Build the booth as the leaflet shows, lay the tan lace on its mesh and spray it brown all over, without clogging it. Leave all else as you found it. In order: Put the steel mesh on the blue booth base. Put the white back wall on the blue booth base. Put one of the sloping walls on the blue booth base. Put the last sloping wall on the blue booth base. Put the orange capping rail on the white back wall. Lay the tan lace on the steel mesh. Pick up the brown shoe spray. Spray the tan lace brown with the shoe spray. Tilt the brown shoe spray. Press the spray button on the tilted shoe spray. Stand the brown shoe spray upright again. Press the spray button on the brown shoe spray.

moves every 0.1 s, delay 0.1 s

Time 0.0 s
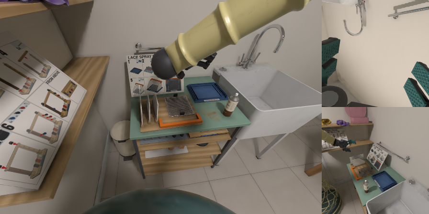C543 R538545381562508578428465560112e589470292

hold
B504500496
B514500486
B527499473
R502502503 B540499460
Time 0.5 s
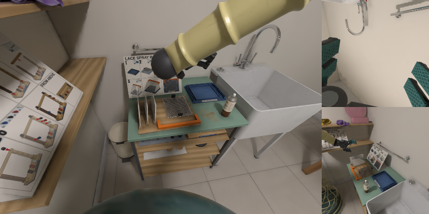C543 R538545381562507578428465560112e589470292

B550498451
B556497443
R501500500 B560497441
B560497442
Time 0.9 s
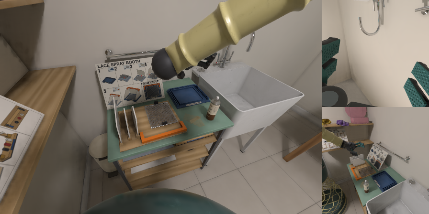C543 R538545381562507578428465560112e588470290

B556497445
B549498452
B539498462
B527499474
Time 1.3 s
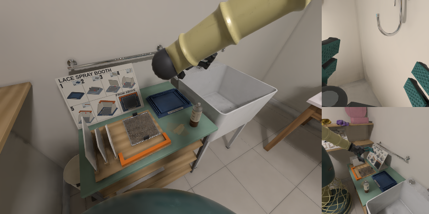C543 R538545381562508578428465560112e588469290

B513500489
R497498498
hold
hold
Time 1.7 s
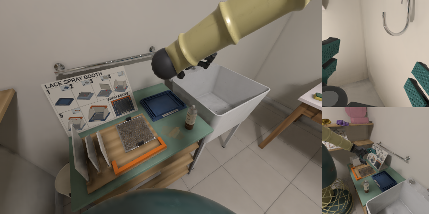C543 R538545381562507578428465560112e590470292

hold
hold
R498502499499500501500
R497508499496500502500
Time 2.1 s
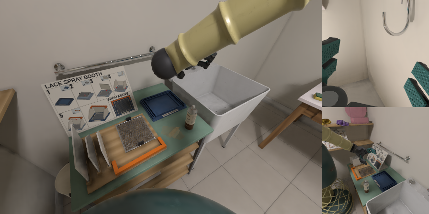C543 R538545381562508578428465560112e589469291

R496516500493500504500e506507508
R495523500491500507500e510511513
R492530498488500509500e512514516
R489535496485500510500e513516518
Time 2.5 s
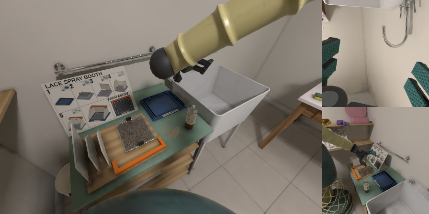C543 R536553381561522577431466564112e592472295

R486540493483499512500e515519519
R483542490481499515500e518523521
R480543486479500516500e520526522
R477543482478499517500e520528523
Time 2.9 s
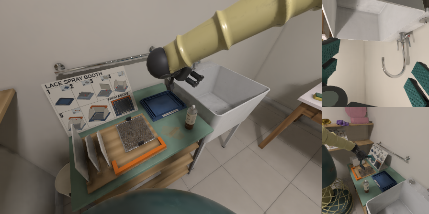C543 R529571377553552567437472572112e597481303

R474540479477499519500e523531522
R471536475477499520500e523533521
R469531472477499521500e523534520
R468525471477499521500e523535519
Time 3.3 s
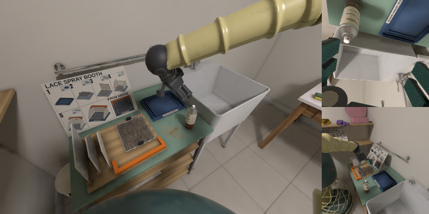C543 R517588367533583544443481580112e606493313

R469518471477500521500e523535517
R470512472479500521500e522535514
R471505474481500520500e520534512
R474500477482500518500e518532510
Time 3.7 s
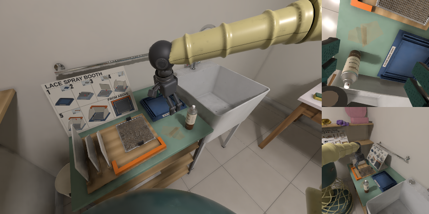C543 R504595354505599515447490584112e614508321

R477497480484501517500e517529508
R481495483486501515500e515526507
R485493486489501513500e513522505
R488493490491501510500
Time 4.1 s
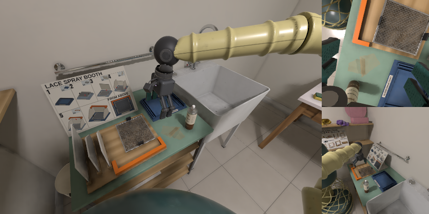C543 R494593346483598493449498586112e620519325

R492495493493501507500
R495497497496500505500
hold
R499500499
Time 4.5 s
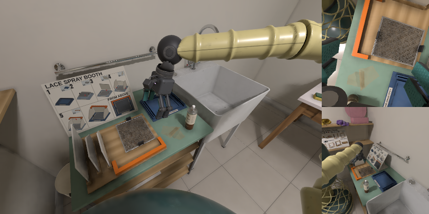C543 R491591343473595485450500587112e624525326

hold
hold
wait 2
R500499501
hold
